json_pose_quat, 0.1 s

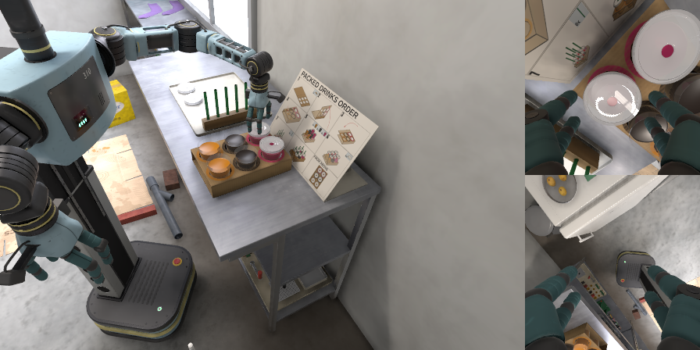R 308 -413 1188, 0 0 -100, -100 -9 0, 84, tips 18 -50 132, 19 50 131, -19 50 131, -19 -50 131. L 532 304 1027, 0 0 -100, -17 -98 0, 85, tips 19 51 131, 19 -50 131, -19 -50 131, -19 50 131. Base. Camera 673 -648 1698, -9 71 -70, 99 14 1
{"right": {"position": [0.308, -0.413, 1.188], "rotation": [0.001, -0.738, 0.674, 0.003], "gripper": 0.084, "thumb": [0.018, -0.050, 0.132], "index": [0.019, 0.050, 0.131], "middle": [-0.019, 0.050, 0.131], "ring": [-0.019, -0.050, 0.131]}, "left": {"position": [0.532, 0.304, 1.027], "rotation": [0.001, -0.996, 0.087, 0.000], "gripper": 0.085, "thumb": [0.019, 0.051, 0.131], "index": [0.019, -0.050, 0.131], "middle": [-0.019, -0.050, 0.131], "ring": [-0.019, 0.050, 0.131]}, "base": [0.000, 0.000, 0.000]}

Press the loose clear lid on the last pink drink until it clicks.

{"right": {"middle": [-0.019, 0.050, 0.132]}, "left": {"position": [0.532, 0.304, 1.026], "gripper": 0.061, "thumb": [0.019, 0.037, 0.131], "index": [0.019, -0.038, 0.131], "middle": [-0.019, -0.039, 0.131], "ring": [-0.019, 0.038, 0.131]}}
